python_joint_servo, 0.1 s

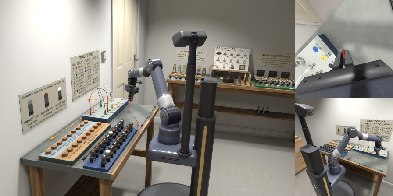R joints 47 43 63 0 65 -115, 457 -419 81, 11 -12 -99, -93 35 -14, 10. Torso joints 378. Base. Camera -168 1675 767, 21 -93 -29, -97 -23 3
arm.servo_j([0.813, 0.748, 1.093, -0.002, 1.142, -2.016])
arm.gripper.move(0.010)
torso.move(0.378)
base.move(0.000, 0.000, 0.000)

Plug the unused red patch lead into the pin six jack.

arm.servo_j([0.796, 0.808, 0.972, 0.133, 1.259, -1.971])
arm.gripper.move(0.000)
